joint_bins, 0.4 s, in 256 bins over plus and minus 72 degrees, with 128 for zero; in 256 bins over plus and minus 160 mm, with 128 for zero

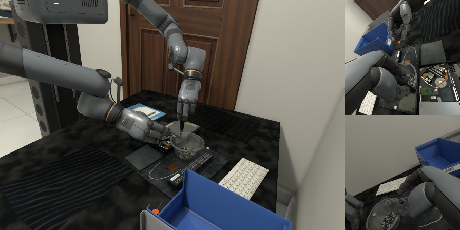R joints 36 48 -73 101 152 32 -17, 545 -19 634, 30 81 -50, 94 -35 1, 8, tips 17 29 123, 25 64 125, 6 44 75, -13 40 67. L joints 28 50 -52 102 64 -47 -18, 526 126 622, -2 3 -100, -46 89 3, 8, tips 16 -34 123, 25 -58 124, 6 -58 124, -14 -43 56. Torso joints 526. Base. Camera 883 -468 960, -50 74 -44, 81 59 7

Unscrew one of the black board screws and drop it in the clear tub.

128 128 128 128 128 128 128 22 128 128 128 128 128 128 128 128 128 128 128 128 151 113 126 90 180 84 27 0 128 128 128 128 128 128 128 128 128 128 128 128 128 128 128 128
